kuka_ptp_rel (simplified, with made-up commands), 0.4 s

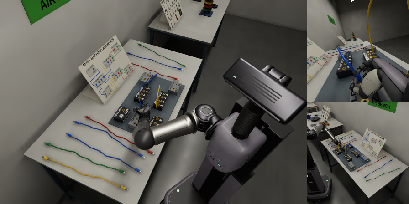R joints 90 9 -44 113 103 20 79, 139 -571 71, 5 -88 -47, -100 -6 0, 3, tips 14 27 90, 17 47 91, 6 38 52, -8 36 47. Torso joints 831. Base. Camera 606 153 1118, -40 -51 -76, -81 58 4

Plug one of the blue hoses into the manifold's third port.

GRIP(0.0)
